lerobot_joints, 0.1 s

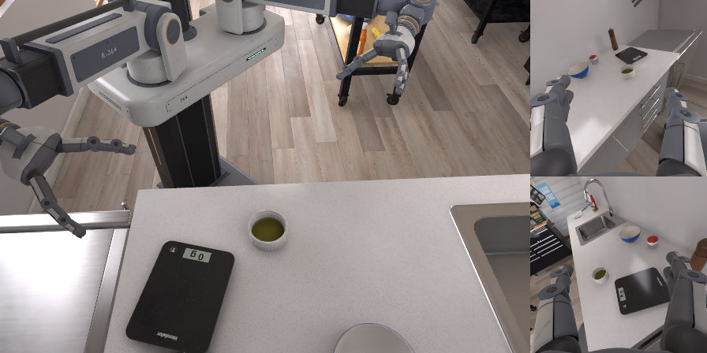R joints 70 101 55 70 -98 23, 418 -513 306, 84 39 -37, 32 -92 -23, 126, tips 0 -75 146, 12 74 147, -12 74 147. L joints 16 93 79 72 -102 -18, 549 79 252, 8 -95 -32, -96 1 -29, 126, tips 0 75 145, 12 -74 147, -12 -74 147. Torso joints 703. Camera 847 -601 764, -43 47 -77, 74 67 0
{"right_j1.pos": 69.8, "right_j2.pos": 101.3, "right_j3.pos": 55.3, "right_j4.pos": 69.6, "right_j5.pos": -98.3, "right_j6.pos": 23.5, "right_grip.pos": 100, "right_thumb_x.pos": 0.0, "right_thumb_y.pos": -74.9, "right_thumb_z.pos": 145.6, "right_index_x.pos": 11.5, "right_index_y.pos": 73.6, "right_index_z.pos": 146.8, "right_middle_x.pos": -11.5, "right_middle_y.pos": 73.6, "right_middle_z.pos": 146.8, "left_j1.pos": 16.3, "left_j2.pos": 93.0, "left_j3.pos": 79.4, "left_j4.pos": 71.8, "left_j5.pos": -101.8, "left_j6.pos": -18.3, "left_grip.pos": 100, "left_thumb_x.pos": 0.0, "left_thumb_y.pos": 75.2, "left_thumb_z.pos": 145.4, "left_index_x.pos": 11.5, "left_index_y.pos": -74.1, "left_index_z.pos": 146.5, "left_middle_x.pos": -11.5, "left_middle_y.pos": -74.1, "left_middle_z.pos": 146.5, "t1.pos": 703.4}

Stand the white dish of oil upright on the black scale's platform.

{"right_j1.pos": 69.8, "right_j2.pos": 101.3, "right_j3.pos": 55.3, "right_j4.pos": 69.6, "right_j5.pos": -98.3, "right_j6.pos": 23.5, "right_grip.pos": 100, "right_thumb_x.pos": 0.0, "right_thumb_y.pos": -74.9, "right_thumb_z.pos": 145.6, "right_index_x.pos": 11.5, "right_index_y.pos": 73.6, "right_index_z.pos": 146.8, "right_middle_x.pos": -11.5, "right_middle_y.pos": 73.6, "right_middle_z.pos": 146.8, "left_j1.pos": 12.3, "left_j2.pos": 91.7, "left_j3.pos": 54.8, "left_j4.pos": 70.3, "left_j5.pos": -94.5, "left_j6.pos": -15.1, "left_grip.pos": 100, "left_thumb_x.pos": 0.0, "left_thumb_y.pos": 75.2, "left_thumb_z.pos": 145.4, "left_index_x.pos": 11.5, "left_index_y.pos": -74.1, "left_index_z.pos": 146.5, "left_middle_x.pos": -11.5, "left_middle_y.pos": -74.1, "left_middle_z.pos": 146.5, "t1.pos": 703.4}
